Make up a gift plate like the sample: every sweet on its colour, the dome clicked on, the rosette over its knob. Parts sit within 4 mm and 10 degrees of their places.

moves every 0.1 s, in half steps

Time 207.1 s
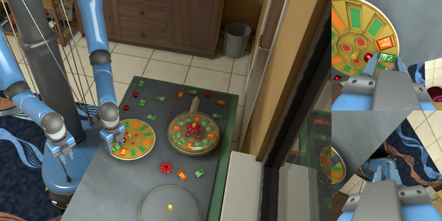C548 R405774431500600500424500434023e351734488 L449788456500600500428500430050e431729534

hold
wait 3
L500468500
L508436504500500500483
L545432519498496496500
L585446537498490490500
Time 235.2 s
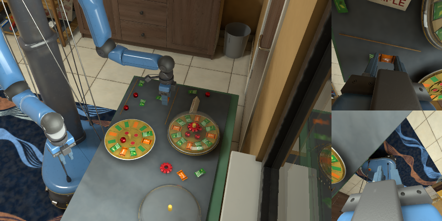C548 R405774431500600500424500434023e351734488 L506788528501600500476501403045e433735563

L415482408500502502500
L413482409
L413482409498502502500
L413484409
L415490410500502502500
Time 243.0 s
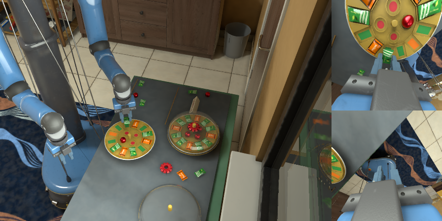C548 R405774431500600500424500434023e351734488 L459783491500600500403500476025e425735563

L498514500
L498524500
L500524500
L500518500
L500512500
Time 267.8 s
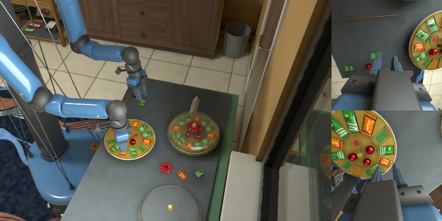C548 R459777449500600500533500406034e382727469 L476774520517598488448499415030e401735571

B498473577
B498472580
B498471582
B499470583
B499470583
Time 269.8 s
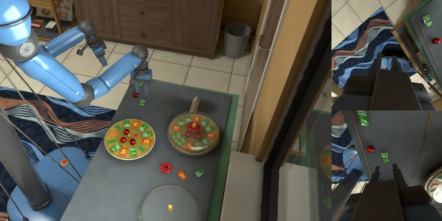C548 R476778533500600500598500481034e420727476 L423774583519598509548499412030e341735543

B499494518
B499496511
hold
hold
hold
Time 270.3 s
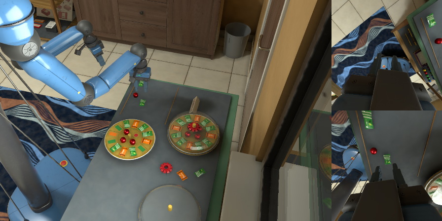C548 R475777536500600500599500485034e421727477 L419774584519598510551499414030e340735541

R500532492500502500500
R500560484
R499570482500504500500
R502564484500504500500
R502542490
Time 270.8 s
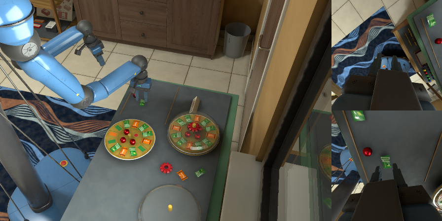C548 R475791532500600500598500482034e420729474 L419774584519598510551499414030e340735541

hold
hold
hold
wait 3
R498502500
hold
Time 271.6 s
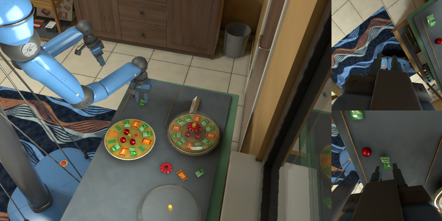C548 R475792532500600500598500482034e419729474 L419774584519598510551499414030e340735541

hold
hold
R498518500
R498532500
R498532500
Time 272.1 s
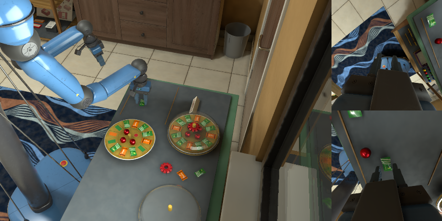C548 R474796532500600500598500482034e419729474 L419774584519598510551499414030e340735541

R500522502500500500497
R500514500
R500508500500500500496
hold
hold
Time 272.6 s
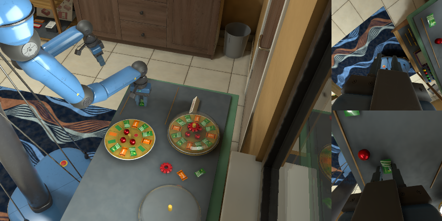C548 R474799532500600500598500482030e420728475 L419774584519598510551499414030e340735541

R500502500500500500497
hold
R500502500500500500497
hold
hold
R500472500
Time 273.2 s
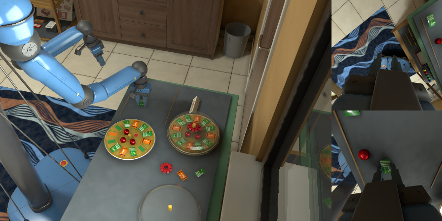C548 R474799532500600500598500482026e420728475 L419774584519598510551499414030e340735541

R496442492500504500500
R477436451500524500500
R455444407500546500500
R447460388500554500500
R445474388500556502500
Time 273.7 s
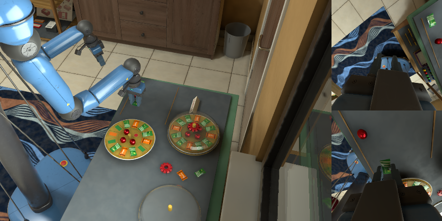C548 R467784516501600501590500456026e408734461 L419774584519598510551499414030e340735541

R447486390498556502500
R449494391498554500500
R449498391498554500500
R447498392498554502500
R447502392500554502500
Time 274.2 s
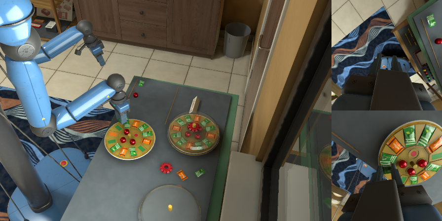C548 R454781489500600500561500421026e386735443 L420774584519598510551499414030e340735541

R449508393500552500500
R457514409498546500500
R466520431498536500500
R481516463498520500500
R494508488
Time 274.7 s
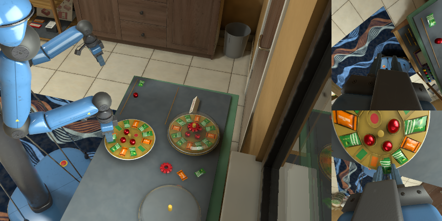C548 R442783465500600501523501403026e367731439 L419774584519598510551499414030e340735541

hold
hold
hold
hold
hold
R500512498500498500500
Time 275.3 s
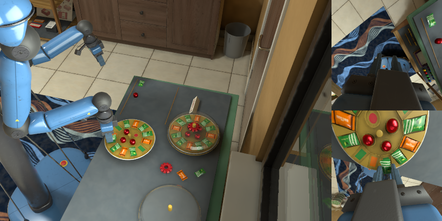C548 R442783465500600500523500403026e367731439 L419774584519598510551499414030e340735541

R500522496
R500524498
R500518500
R500512500
R502508500500500500505
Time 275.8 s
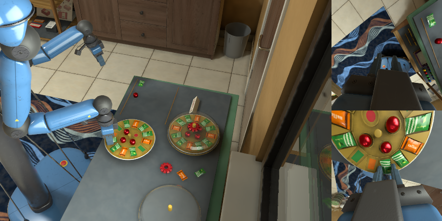C548 R442788465500600500524500403026e367730439 L419774584519598510551499414030e340735541

R500506500
hold
hold
hold
hold
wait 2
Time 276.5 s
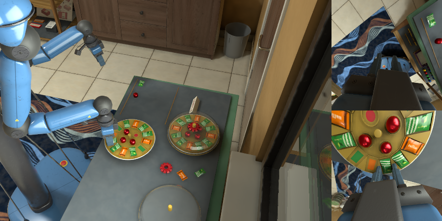C548 R442788465500600500524500403031e367730440 L419774584519598510551499414030e340735541

R500470500
R508438498500504500503
R550428487496522500500
R595436473492542498500
R617464461494552498500
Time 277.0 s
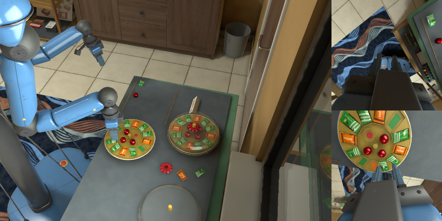C548 R453774462501600497508497400031e377734445 L419774584519598510551499414030e340735541

R617494455498552500500
R613516451500550498500
R609528449500550496500
R606536447500550498500
R607538449500548498500
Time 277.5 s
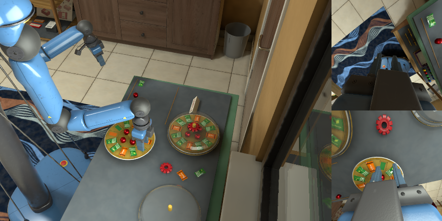C548 R481776450500600497465497406034e405735449 L420774584519598510551499414030e340735541

R607542449500548496500
R609544449500548496500
R609544449502548498500
R603542449502546498500
R587540453502538498500
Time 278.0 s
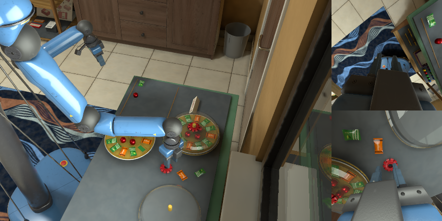C548 R510787436499600498427498432034e433727444 L419774584519598510551499414030e340735541

R567534462502530498500
R537522479502518498500
hold
R500504502
hold
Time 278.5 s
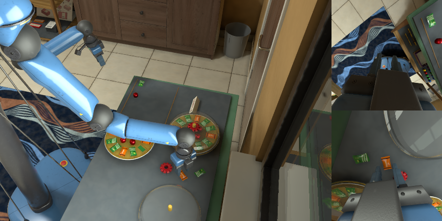C548 R521792429499600500415500447034e444721441 L420774584519598510551499414030e340735541

hold
R500504500
hold
hold
R498516502
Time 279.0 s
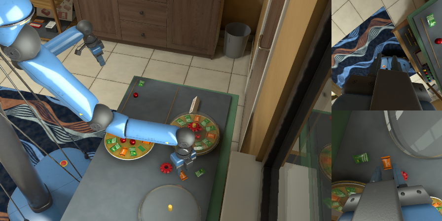C548 R521792429500600500416500446034e444721441 L420774584519598510551499414030e340735541

R498530502
R498532502
R500524500500498498497
R502516500
R500510500500500500500
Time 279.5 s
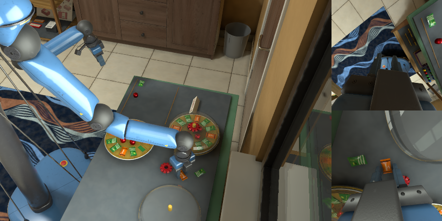C548 R521799429500600500416500446034e444721441 L420774584519598510551499414030e340735541

R500504500500500500496
hold
R500502500500500500497
hold
R500502500500500500497
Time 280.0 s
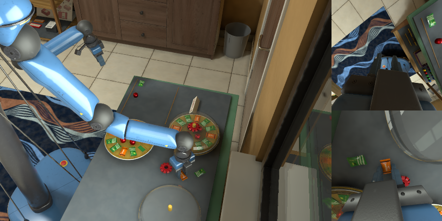C548 R521799429500600500416500446027e445721441 L419774584519598510551499414030e340735541

hold
hold
R488474506500498500500
R472448517500492500500
R441448536500484500500
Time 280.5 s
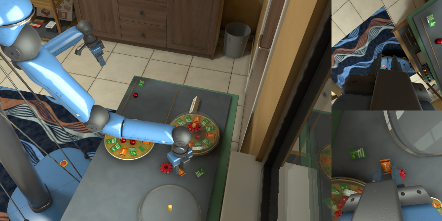C548 R517791432501600500418501442026e440724442 L420774584519598510551499414030e340735541

R412458553500476500500
R396468561500474500500
R394474563500472502500
R394478563500472502500
R394482563500472502500
